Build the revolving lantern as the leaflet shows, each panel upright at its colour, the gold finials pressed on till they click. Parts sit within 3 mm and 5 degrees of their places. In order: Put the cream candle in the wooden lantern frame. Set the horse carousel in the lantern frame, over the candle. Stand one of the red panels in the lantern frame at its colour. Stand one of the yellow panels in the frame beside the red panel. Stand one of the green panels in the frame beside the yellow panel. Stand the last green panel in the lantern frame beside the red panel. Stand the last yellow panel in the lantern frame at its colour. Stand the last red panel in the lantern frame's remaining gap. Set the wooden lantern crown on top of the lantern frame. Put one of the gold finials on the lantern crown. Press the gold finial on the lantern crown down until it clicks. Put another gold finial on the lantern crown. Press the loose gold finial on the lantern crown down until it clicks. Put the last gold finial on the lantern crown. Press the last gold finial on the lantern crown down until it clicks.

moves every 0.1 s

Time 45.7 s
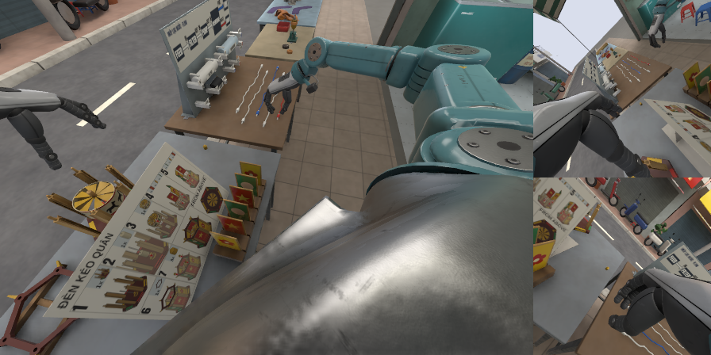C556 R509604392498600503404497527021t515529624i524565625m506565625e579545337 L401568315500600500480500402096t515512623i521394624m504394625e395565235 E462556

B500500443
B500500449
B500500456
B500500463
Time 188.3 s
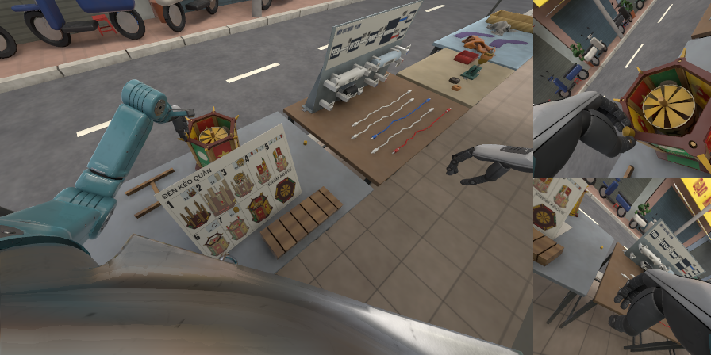C555 R634604320501600503464498593021t515529624i524565625m506565625e632545227 L425612370500600500527500404018t515469624i524437626m507435626e402590286 E515556

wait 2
L500500500
hold
Lt500499501i500504500m500504500
Lt500496501i500506500m500506500
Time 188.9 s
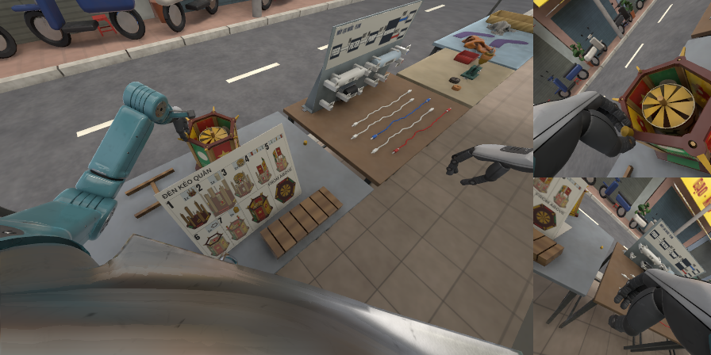C555 R634604320501600503464498593021t515529624i524565625m506565625e632545227 L425612370500600500527500404016t515469624i524438626m506438626e402591285 E515556

Li500506500
Lt500494500i500501500
Lt500497499i500503499m500502499
Lt500496499i499504499m500502499
hold
L500499499t500497499m500503499
L501498499501499500500
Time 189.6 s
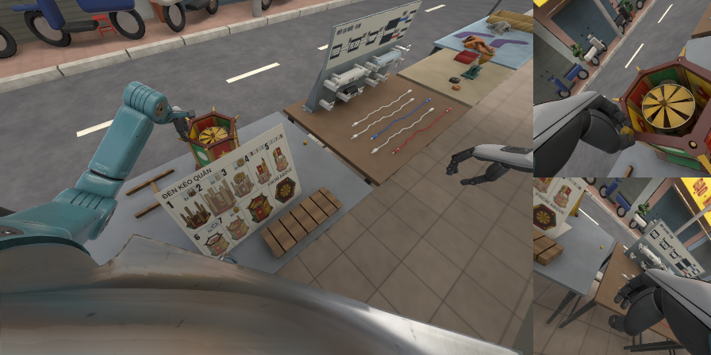C555 R634604320501600503464498593021t515529624i524565625m506565625e632545227 L425612370500600500527500404012t515467625i524440626m507440626e402591285 E515556

L500497499
L500496500500500500500
L500495500
L500495500
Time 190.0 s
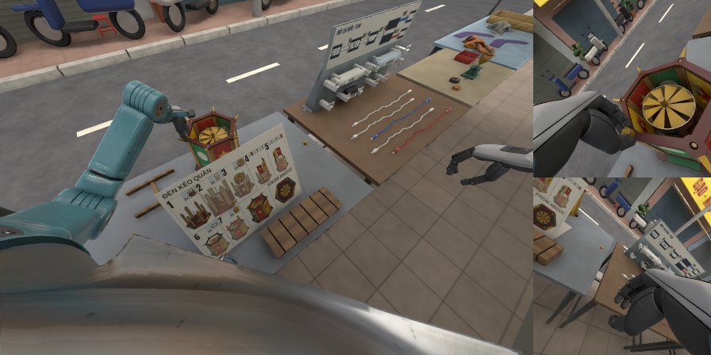C555 R634604320501600503464498593021t515529624i524565625m506565625e632545227 L425611370500600500528500404012t515468625i524441626m507440626e402591285 E515556

hold
hold
hold
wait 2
L500498500t500498499i500501499m500501499
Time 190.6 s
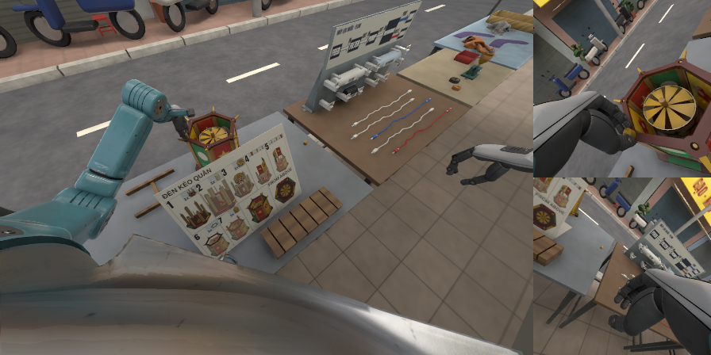C555 R634604320501600503464498593021t515529624i524565625m506565625e632545227 L425611370500600500528500404012t515468625i524441626m507441626e402590285 E515556

Lt500499500i500499500m500499500
L500497500t500501500
L500496500t500501500i500498500m500498500
L500491500t500502500i500498500m500497500
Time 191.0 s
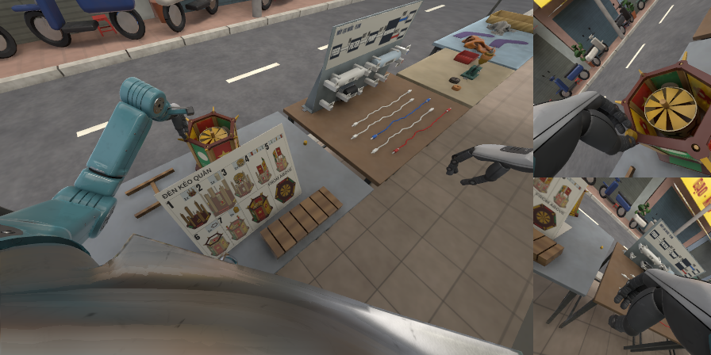C555 R634604320501600503464498593021t515529624i524565625m506565625e632545227 L425609370500600500528500404015t515469625i524440626m507439626e402590286 E515556

L500485499t500504500i500494500m500495500
L500482499t500502500i500496500m500497500
L500483500t500500499
L500490500i500500499
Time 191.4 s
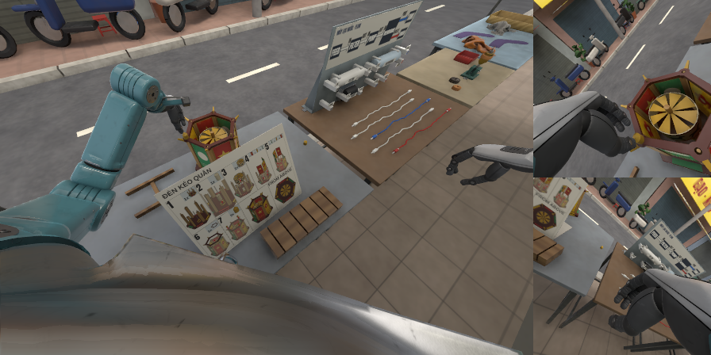C555 R634604320501600503464498593021t515529624i524565625m506565625e632545227 L425602370500600500528500404021t515471625i524435626m507436626e402588289 E515556

hold
L500500500m500500499
hold
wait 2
L495495506
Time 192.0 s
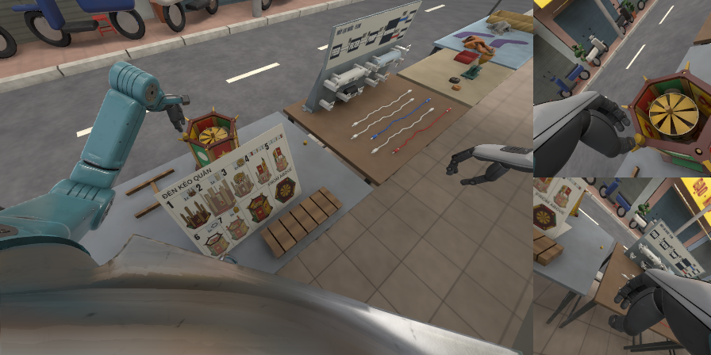C555 R634604320501600503464498593021t515529624i524565625m506565625e632545227 L425602370500600500528500404020t515471624i524436625m507436625e402587289 E515556

L490488512
L484481519
L480477524
L478475526
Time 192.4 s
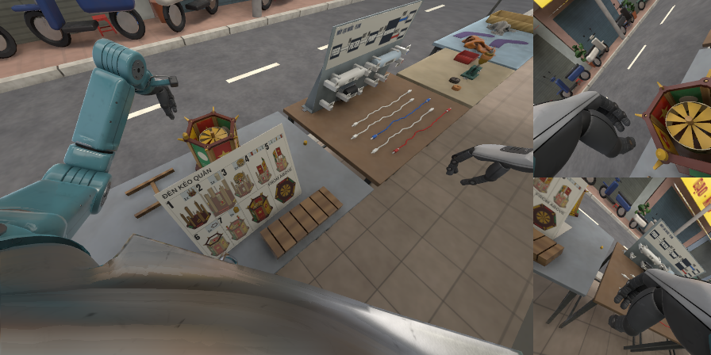C555 R634604320501600503464498593021t515529624i524565625m506565625e632545227 L418593379501600500528500404020t515471624i524436625m507436625e402582295 E515556

L479476524
L483481519
L488486513
L494493507
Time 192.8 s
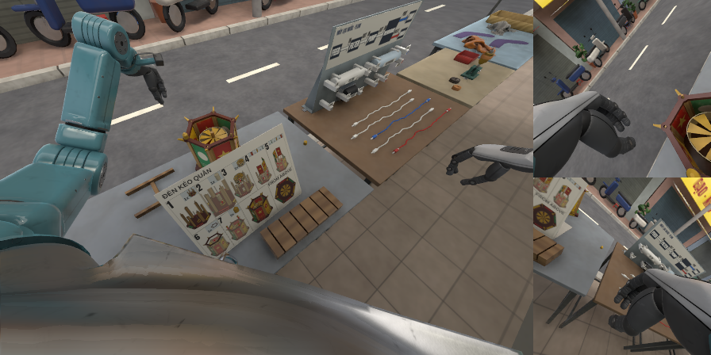C555 R634604320501600503464498593021t515529624i524565625m506565625e632545227 L411586386501600500528500404020t515471624i524436625m507436625e402574302 E515556

hold
hold
hold
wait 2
B503496500
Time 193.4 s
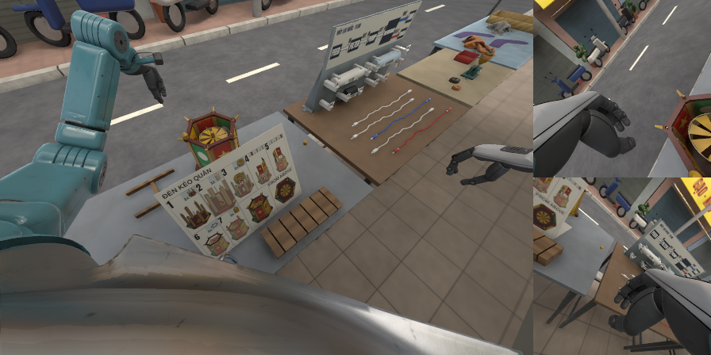C555 R634604320501600503464498593021t515529624i524565625m506565625e632545227 L411586386500600500528500404020t515471624i524436625m507436625e402574302 E515556

B507489501
B512482503
B517475505
B522468506
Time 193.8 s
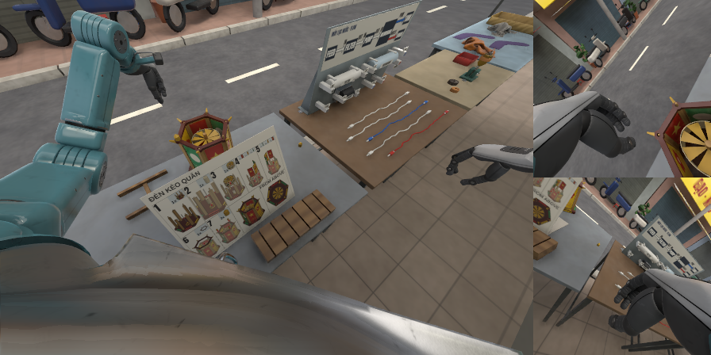C555 R634604320502600503464498593021t515529624i524565625m506565625e630545226 L411586386501600500528500404020t515471624i524436625m507436625e401574302 E515556

B526461507
B529456508
B532452509
B534449510
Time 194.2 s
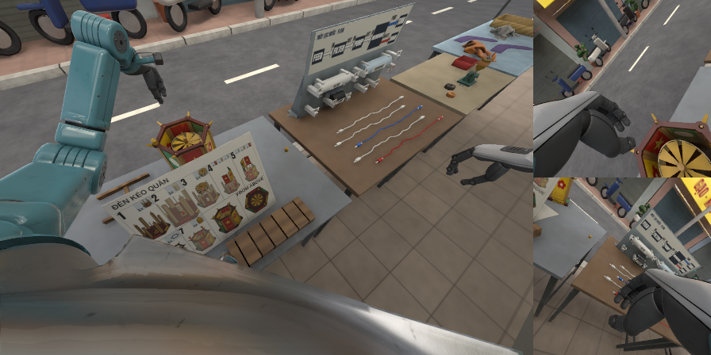C555 R634604320502600503464498593021t515529624i524565625m506565625e629545226 L411586386500600500528500404020t515471624i524436625m507436625e399574301 E515556

B536447510
B537445511
B538444511
B538444510
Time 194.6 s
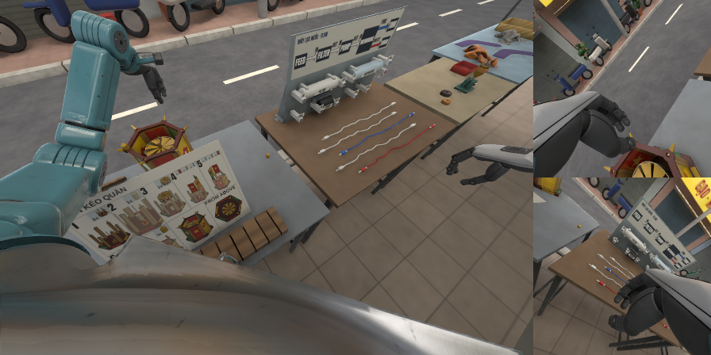C555 R634604320501600503464498593021t515529624i524565625m506565625e628545226 L411586386500600500528500404020t515471624i524436625m507436625e399574301 E515556

B537446510
B535448510
B533451509
B530455508
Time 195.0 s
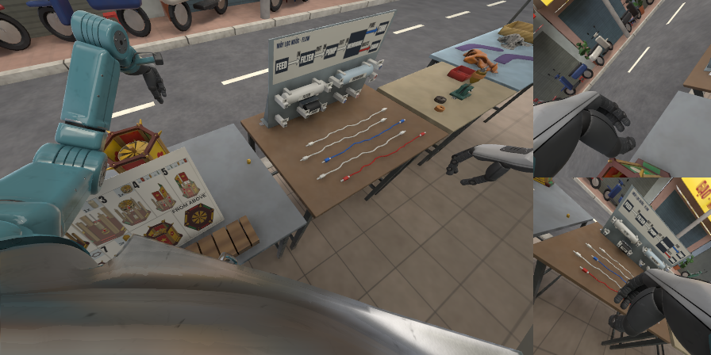C555 R634604320501600503464498593021t515529624i524565625m506565625e629545226 L411586386500600500528500404020t515471624i524436625m507436625e399574301 E515556

B526461508
B522467507
B518473505
B514479503
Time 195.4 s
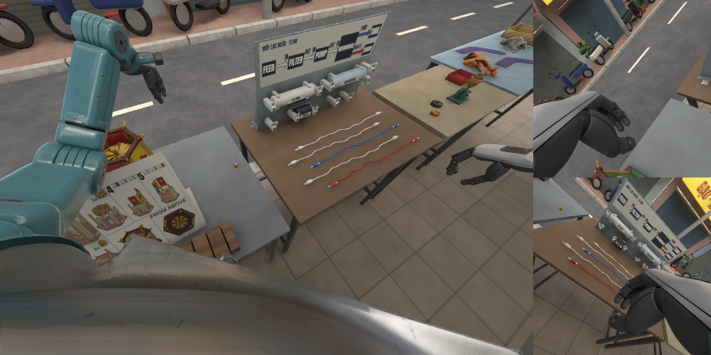C555 R634604320501600503464498593021t515529624i524565625m506565625e630545227 L411586386500600500528500404020t515471624i524436625m507436625e401574301 E515556

B509487502
B504494501
hold
hold
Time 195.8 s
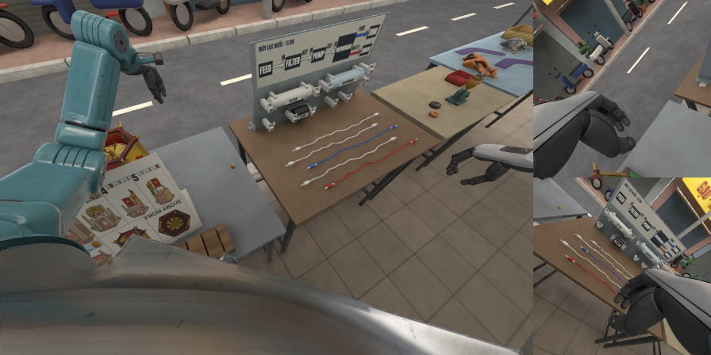C555 R634604320501600503464498593021t515529624i524565625m506565625e632546228 L411586386500600500528500404020t515471624i524436625m507436625e403574302 E515556

hold
hold
hold
hold
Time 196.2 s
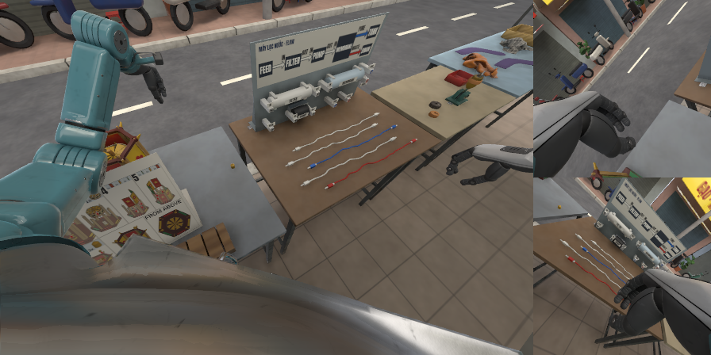C555 R634604320501600503464498593021t515529624i524565625m506565625e632545227 L411586386500600500528500404020t515471624i524436625m507436625e402574302 E515556

L511500496500498500500t500503500i500498500m500498500
L525500493500496500500t500506500i500495500m500494500
L538502490500494500500i500495500
L545504487500492500500
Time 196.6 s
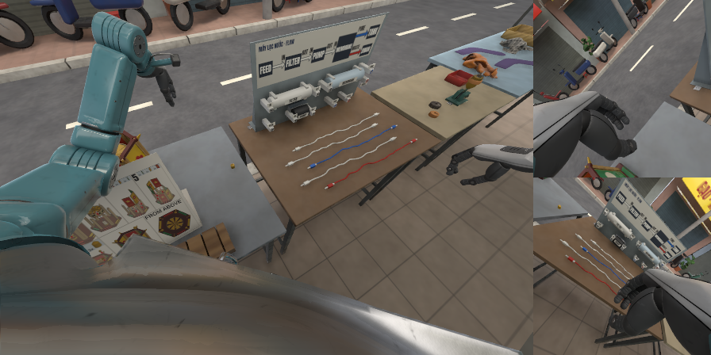C555 R634604320501600503464498593021t515529624i524565625m506565625e632545227 L423586383500600500534500406030t515476624i524431625m507431625e406576303 E515556

L545514486499492500500
L542525488499491500500
L535535490500491500500
L528541492500491500500
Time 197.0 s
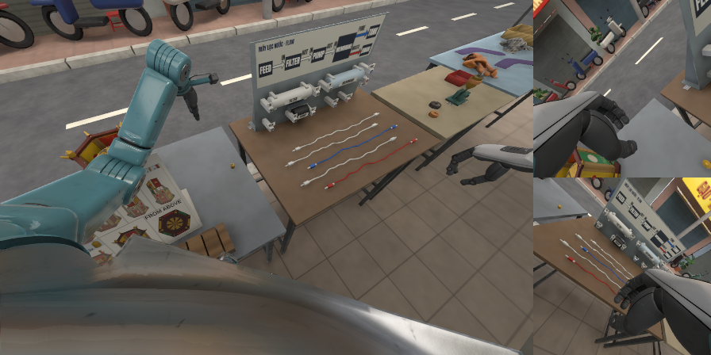C555 R634604320501600503464498593021t515529624i524565625m506565625e632545227 L440598378500600500547500412031t515476624i524430625m507430625e416584302 E515556

L523545493500492500500
L521547494500492500500
L519549494500492500500
L519549494500492500500
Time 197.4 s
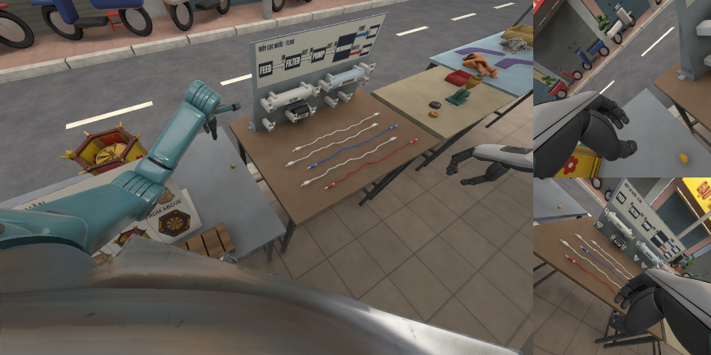C555 R634604320501600503464498593021t515529624i524565625m506565625e632545227 L449618375500600500557500418031t515476624i524430625m507430625e424592297 E515556

L519548495500492500500e516513491
L519547495500492500500e517510492
L518547495500493500500
L518545494500493500500
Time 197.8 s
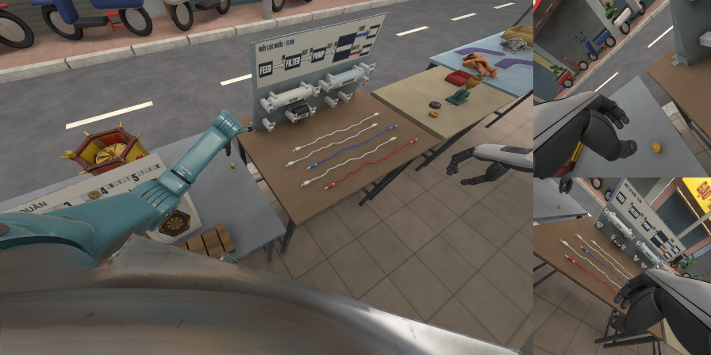C555 R634604320501600503464498593021t515529624i524565625m506565625e632545227 L457639373500600500566500425031t515476624i524430625m507430625e432597294 E515556

L515537495500494500500
L511526497500496500500
L505513499
hold
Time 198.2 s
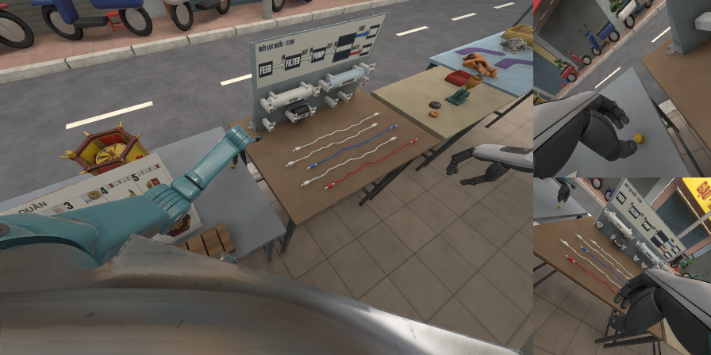C555 R634604320501600503464498593021t515529624i524565625m506565625e632545227 L461648372500600500570500429031t515476624i524430625m507430625e438599292 E515556

L500500500
hold
hold
L500508500501499500500
L500515501
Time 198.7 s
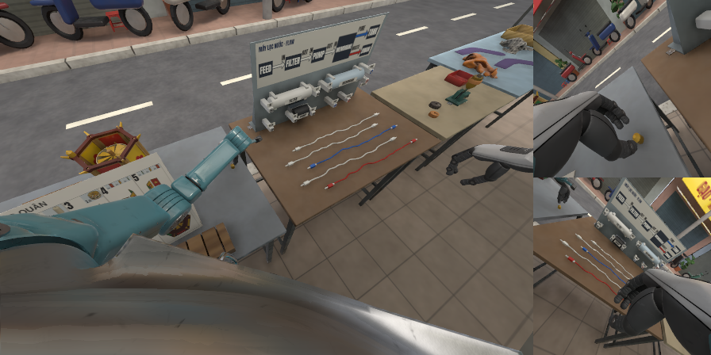C555 R634604320501600503464498593021t515529624i524565625m506565625e632545227 L461651372500600500571500429031t515476624i524430625m507430625e439599292 E515556

L500518500
L500518500
L500518500
L500515500
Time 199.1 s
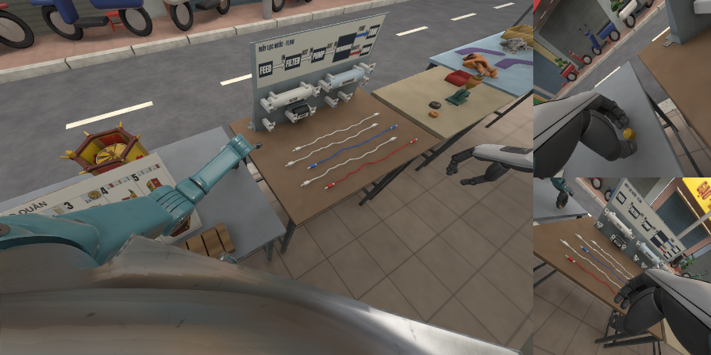C555 R634604320501600503464498593021t515529624i524565625m506565625e632545227 L461658372500600500571500429031t515476624i524430625m507430625e440600292 E515556

L501509500
hold
L500500500
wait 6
Lt500495500i500504500m500504500
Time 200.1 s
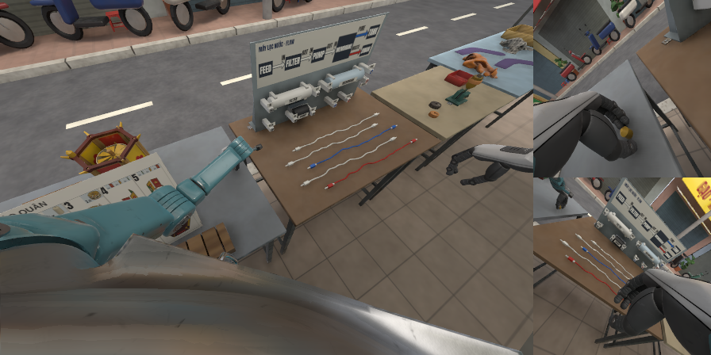C555 R634604320501600503464498593021t515529624i524565625m506565625e632545227 L461660372500600501571500429031t515476624i524430625m507430625e441600291 E515556

hold
Li500504500m500504500
Lt500496500i500504500m500505500
Lt500497500i500504500
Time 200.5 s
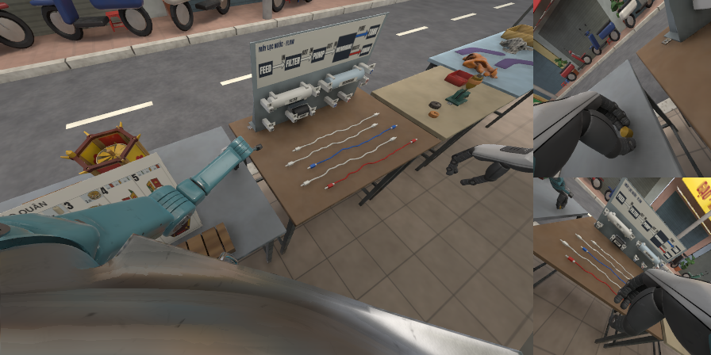C555 R634604320501600503464498593021t515529624i524565625m506565625e632545227 L461660372500600501571500429022t515471624i524435625m507435625e441600291 E515556

Lt500497500i500504500m500505500
Lt500497500i500505500m500505500
Lt500497500i500504500m500505500
Lt500496500i500505500m500505500
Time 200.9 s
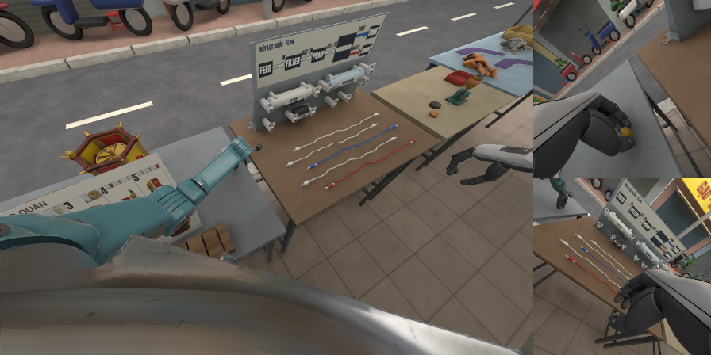C555 R634604320501600503464498593021t515529624i524565625m506565625e632545227 L461660372500600501571500429013t515468624i524440625m507440625e441600291 E515556

Lt500501500i500505500m499500500
Li500505500
Lt500496499i500501499m500502499
Lt501491498i499501499m500505499
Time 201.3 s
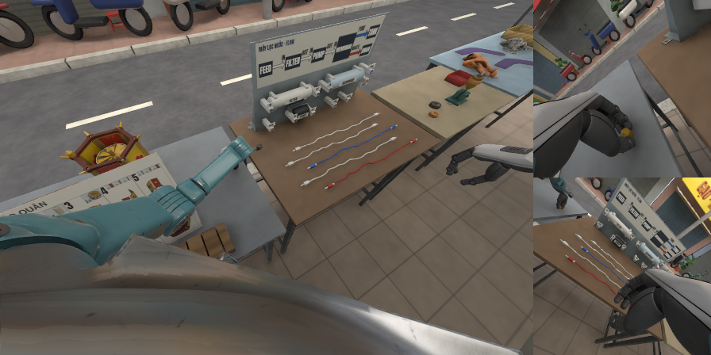C555 R634604320501600503464498593021t515529624i524565625m506565625e632546227 L461660372500600501571500429013t515470625i524444626m506440625e441600291 E515556

Li499500499
Lt501493499m500503499
Lt501493498i499502499m500504498
Lt500492498i499503499
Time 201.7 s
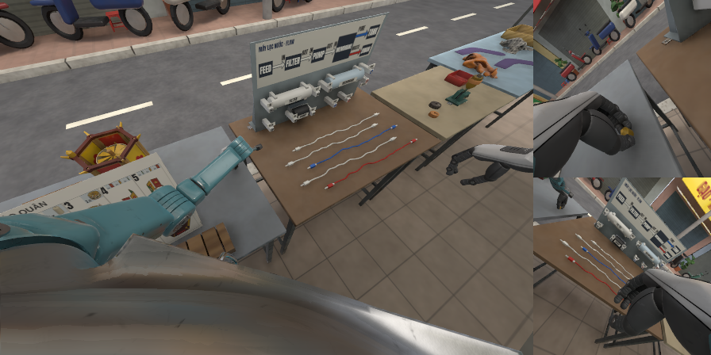C555 R634604320501600503464498593021t515529624i524565625m506565625e632546227 L461660372500600501571500429011t516467625i524442625m507441626e441600291 E515556

hold
Li500504499m499505498
L499496500
L499489500
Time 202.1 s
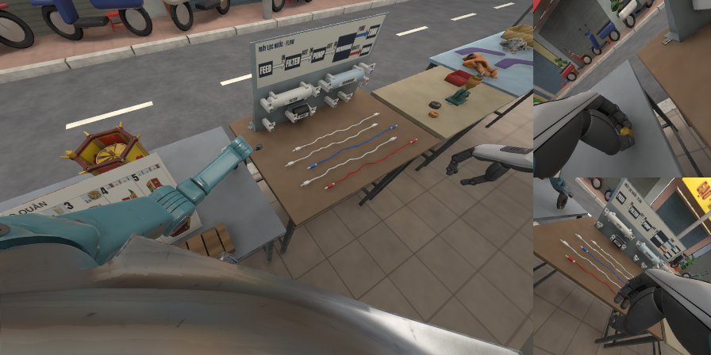C555 R634604320501600503464498593021t515529624i524565625m506565625e632545227 L461659372500600501571500429010t515467624i524443625m506441626e441600291 E515556

L500482500t501492498
L500478499t501491498
L500478500
L500482500
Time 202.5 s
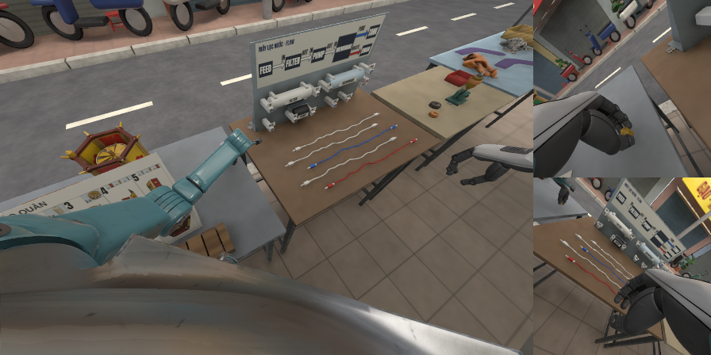C555 R634604320501600503464498593021t515529624i524565625m506565625e632546227 L461651372500600501571500429010t515467624i524443625m506441626e439600291 E515556

L500487500t501491497m500506497
hold
hold
hold
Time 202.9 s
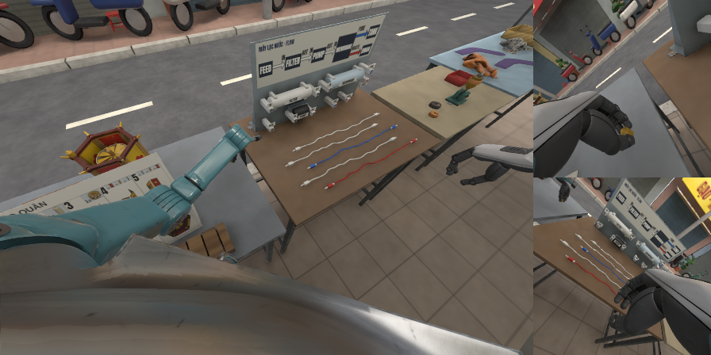C555 R634604320501600503464498593021t515529624i524565625m506565625e632545227 L461647372500600501571500429010t516467624i524443625m506442625e438600292 E515556

L492490501500499500500t500490497i499504498e492497503
L484478502500497500500e486496504
L475468503500496500500
L470462503500496500500i499504499
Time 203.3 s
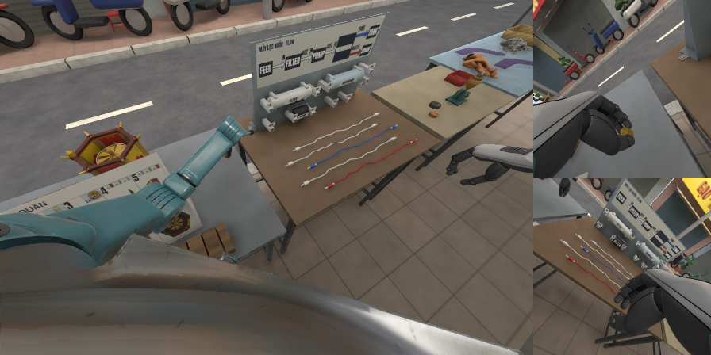C555 R634604320501600503464498593021t515529624i524565625m506565625e632545227 L454639373500600501573501432009t515467624i524443625m506442625e434598293 E515556

L468458504500495500500
L467458504500495500500
L467458504500495500500
L466459503500495500500
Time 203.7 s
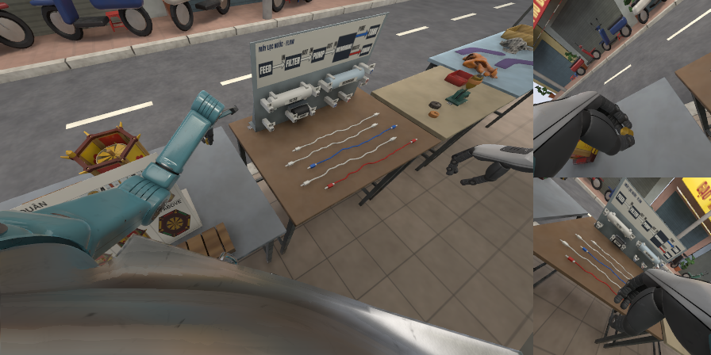C555 R634604320501600503464498593021t515529624i524565625m506565625e632545227 L440621374500600501578501437009t515467624i524443625m506442625e426594296 E515556

L465461504500495500500
L462463504500495500500e480483510
L458469504500494500500e478483508
L454476505500494500500e478485504
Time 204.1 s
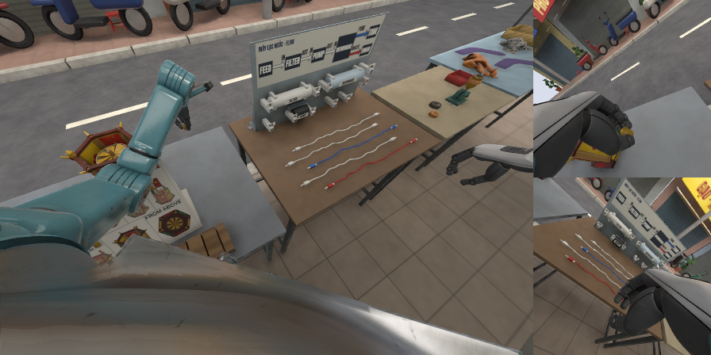C555 R634604320501600503464498593021t515529624i524565625m506565625e632545227 L424605376501600501583500444009t515467624i524443625m506442625e417587300 E515556

L450485506500495500500e478487501
L448492506500495501500e478489498
L447497505501495501500e479490497
L447499506501495500500
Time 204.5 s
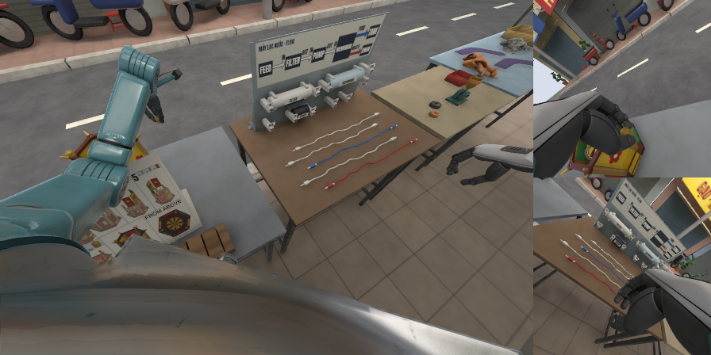C555 R634604320501600503464498593021t515529624i524565625m506565625e632545227 L402601378500600502587501450009t515467624i524443625m506442625e408582299 E515556

L447500506500495500500
L447500505500495501500
L447500505501495501500
L447500506501495500500
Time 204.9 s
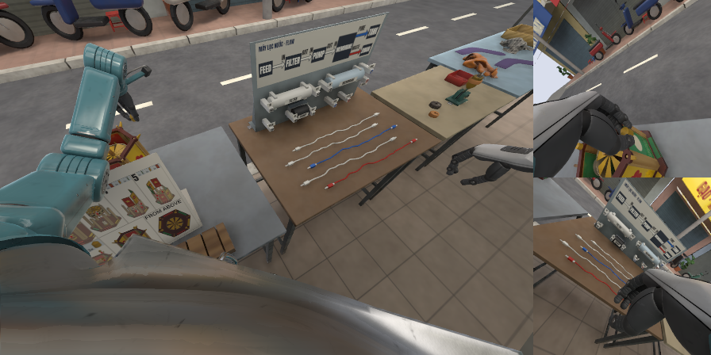C555 R634604320501600503464498593021t515529624i524565625m506565625e632545227 L379601380500600502590501457009t515467624i524443625m506442625e401577299 E515556

L448503506501495500500
L452507505501495501500
L467513503501495501500
L484517502
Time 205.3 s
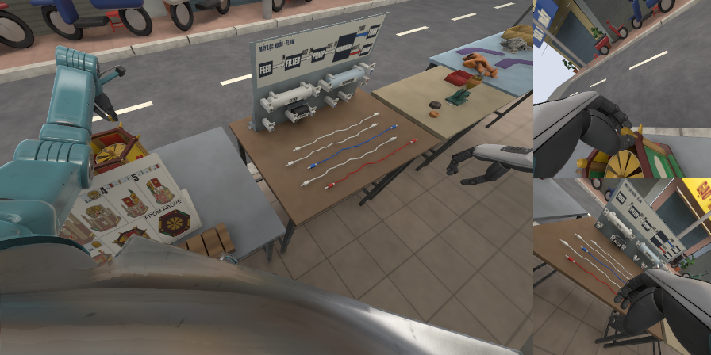C555 R634604320501600503464498593021t515529624i524565625m506565625e632545227 L359604382500600502593501464009t515467624i524443625m506442625e399570302 E515556

L496513501
L499505500500499501500
L500500500
hold
